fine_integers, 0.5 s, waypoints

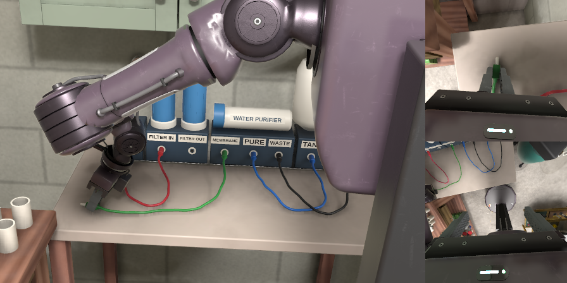R 373 44 588, 0 0 -100, 0 -100 0, 110. L 348 583 20, 4 44 -90, 100 -10 0, 13. Base. Camera -613 203 686, 89 10 -44, 14 -99 4
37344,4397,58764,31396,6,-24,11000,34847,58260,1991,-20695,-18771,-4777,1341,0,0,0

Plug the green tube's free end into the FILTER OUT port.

37331,4367,58776,31393,5,-38,11000,37838,55872,7200,-23318,-16056,-5412,12,-2,-3,0
